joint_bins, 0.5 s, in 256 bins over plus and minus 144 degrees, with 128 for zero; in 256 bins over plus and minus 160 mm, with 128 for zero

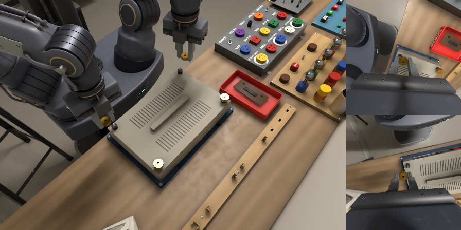R joints -17 0 9 118 -19 72 -138, 309 -155 126, 0 -1 -100, 14 99 -1, 22. L joints 5 1 32 118 -20 71 141, 311 148 126, 0 0 -100, 96 27 0, 24. Torso joints 405. Base. Camera 664 -270 639, -39 39 -84, 74 67 -3

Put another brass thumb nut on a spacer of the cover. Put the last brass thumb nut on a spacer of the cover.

127 128 129 128 129 128 119 41 126 129 129 128 128 128 141 42 128 128 128 128
